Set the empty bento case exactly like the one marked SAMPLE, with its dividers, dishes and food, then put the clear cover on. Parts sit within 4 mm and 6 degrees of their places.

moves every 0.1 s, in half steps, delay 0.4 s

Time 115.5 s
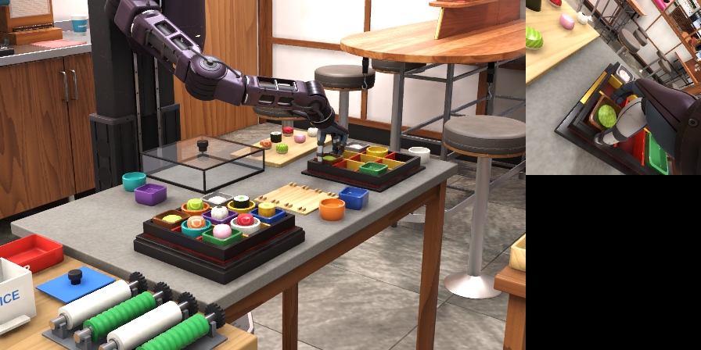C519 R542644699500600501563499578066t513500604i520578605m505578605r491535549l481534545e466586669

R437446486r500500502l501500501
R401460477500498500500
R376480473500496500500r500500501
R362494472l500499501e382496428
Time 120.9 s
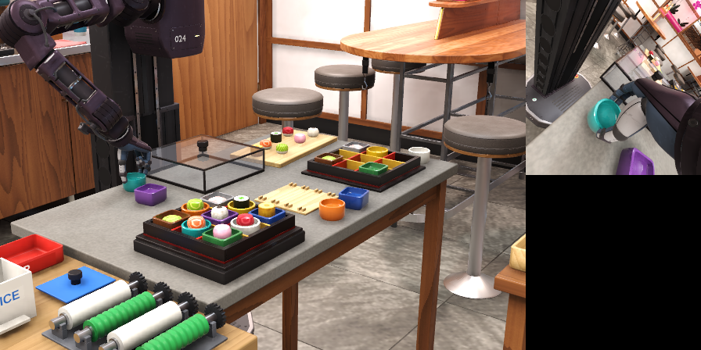C519 R419647670500600500552500585053t513507605i520572605m505572605r491534554l482533549e368552649

R504428502r500500498l500500498
R515404502500502500500
R558414508500508500500r500500498l500500498
R604444516500516500500
R635474518500520500500r500501498l500501498
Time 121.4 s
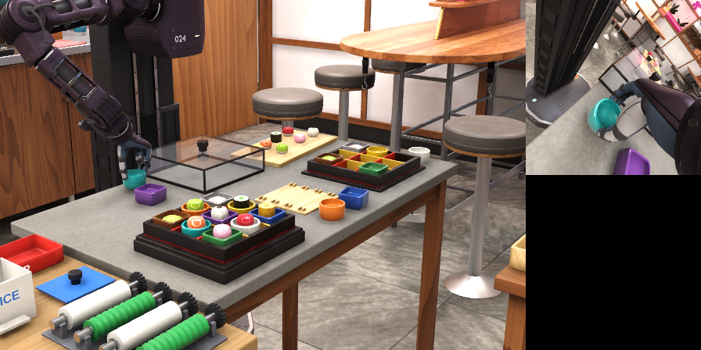C519 R419644670500600500552500585052t512508604i520572605m505572605r491534552l483533547e367550650

R646490519500524500500
R645498520503524500500e590588457
R644500523502524499500e605584462
R646500522500524500500r500501499l500501499
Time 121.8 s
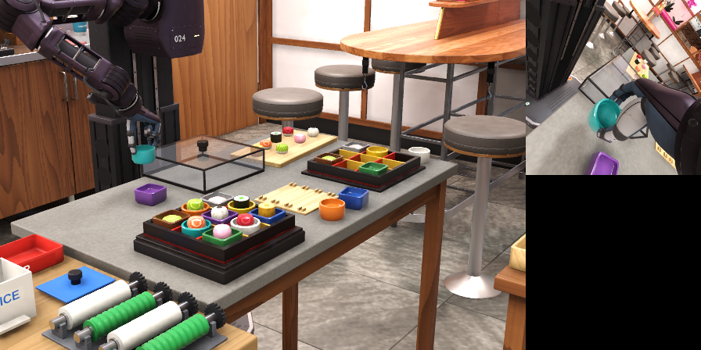C519 R429629672500600499556501583052t512508604i520572605m505572605r492534549l482533545e366545650

R646500522500524500500
R643500521500524500500
R644500523499524498500
R643500521499524498500
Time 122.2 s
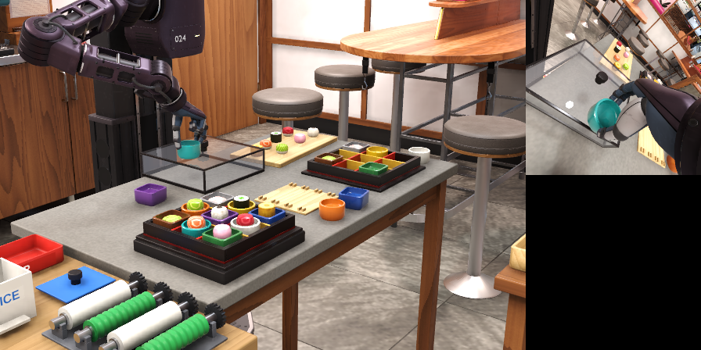C519 R457628675500600500568500573052t512508604i520572605m505572605r492535548l482534543e382563642

R643500521499524498500
R643500521500524500500
R643500521500524500500
R643500521499524498500
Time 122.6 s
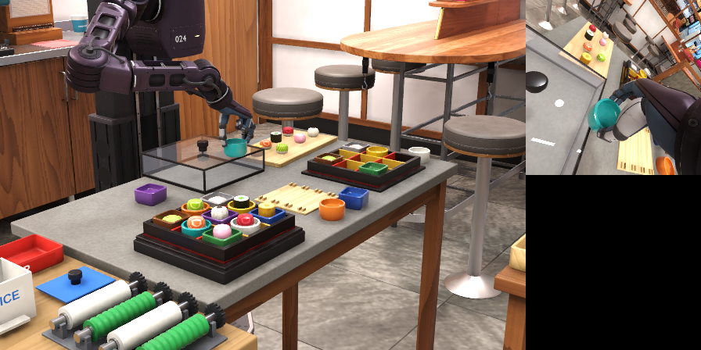C519 R485628679499600500579501561052t512508604i520572605m505572605r492536547l482535542e407576640

R643502521499522498500
R643504521499522498500
R637506521499522498500
R622512518499520498500
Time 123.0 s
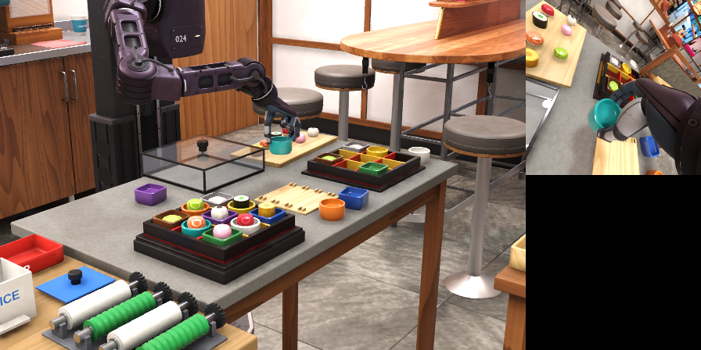C519 R513628683499600500588501548052t512508604i520572605m505572605r492536547l482535542e433583645

R598522515499518498500
R559530510
R525534505499506498500
R506524500
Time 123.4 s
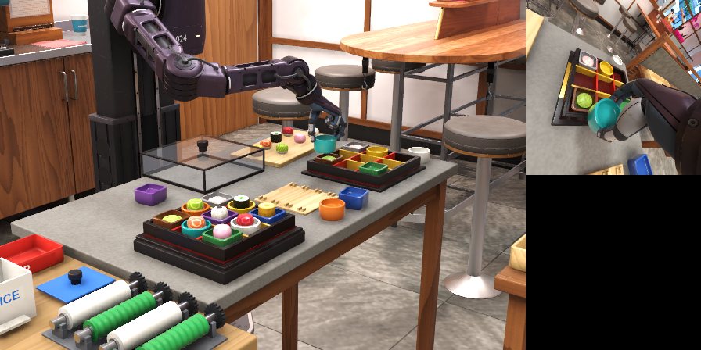C519 R541628687499600500594501535052t512508604i520572605m505572605r492536547l482535542e457584658

hold
hold
R498500501t502512499
hold
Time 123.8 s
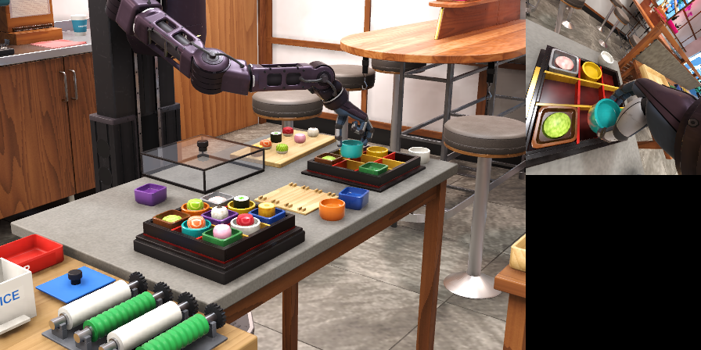C519 R555633689499600500596501527052t512508604i520572606m505572605r492536547l482535542e468583669

R498500501
hold
R497500503
R495500504
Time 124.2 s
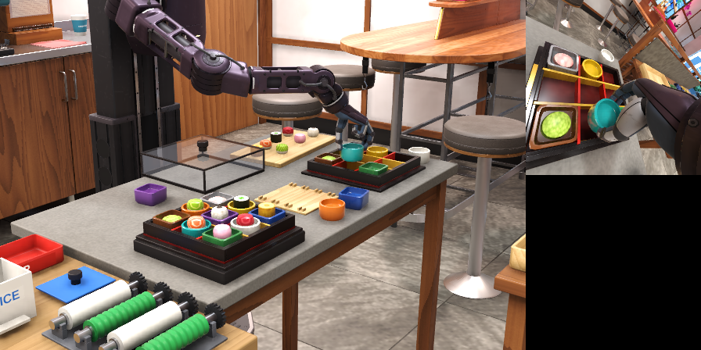C519 R556634688500600499597501526052t513508604i520572606m505572605r492536547l482535542e468583670

Rt500513499
hold
hold
R498508501e500498500
R498520501e500502503
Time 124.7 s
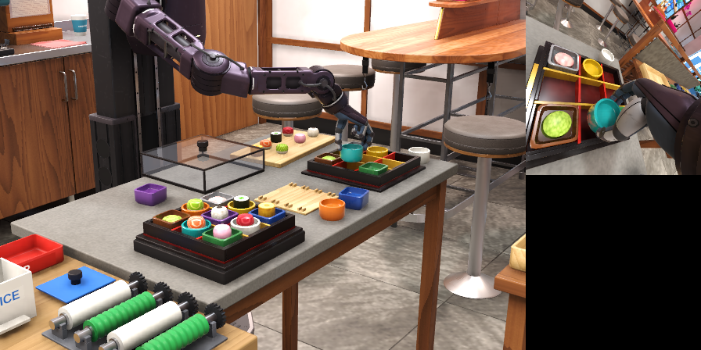C519 R555635689500600499597501526052t514507604i520572606m505572605r492536547l482535542e468584670

R498528501e499508508
R498532501e501512513
R498530501e501512513
R498526501e502510511
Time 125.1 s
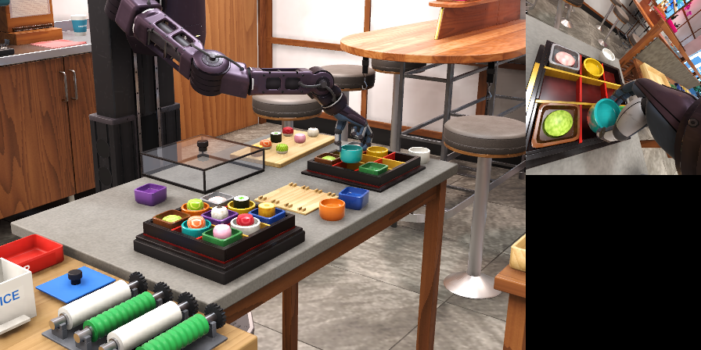C519 R555636688500600499597501526052t513508604i520572606m505572605r492536547l482535542e468584670

R500518503t499513499e502504509
R500512503
hold
hold
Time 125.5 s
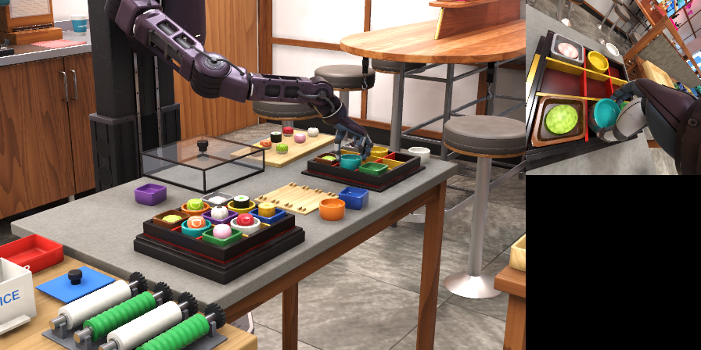C519 R555642688500600500597501526052t513508604i520572606m505572605r492536547l482535542e468586672

hold
Rt500506500i500497500m500497500
R498500501t501500500i500499500m500499500
Rt500498500i500502500m500502500
Rt500497500i500504500m500504500
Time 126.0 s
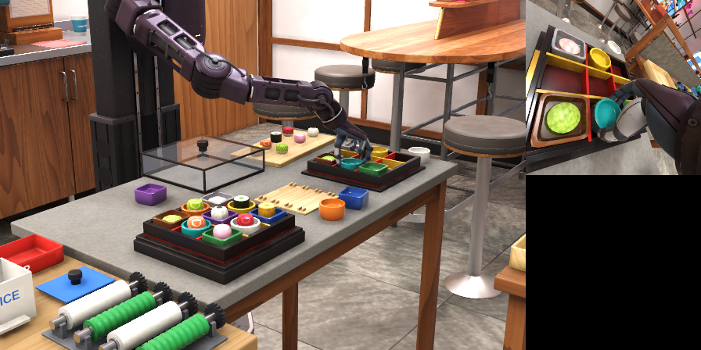C519 R555644688500600499597500526053t512507604i520572605m505572605r492536547l482535542e469586673

hold
Rt500498500m500502500
R500496503
R500488503
R500474503t500499500i500499500r500500501l500499502
R498462501r500497503
R498460501502500499500r500498505l501498505
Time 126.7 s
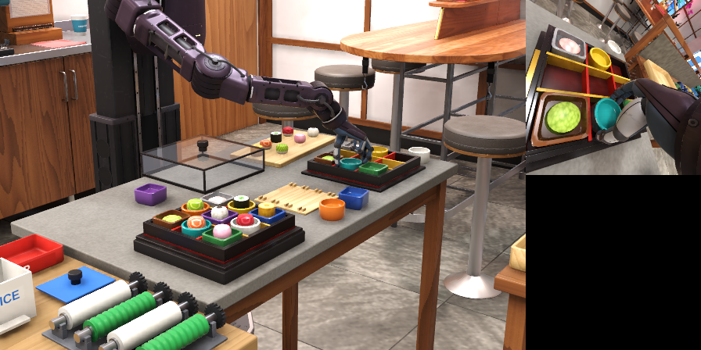C519 R555645688500600499597501526059t512504604i520576606m505576605r492536547l482535542e469586673

R500470500r500499503l500500503
R500482503r500500502l500500502
Ri500501500r500500502l500500501
R500496503l500500501
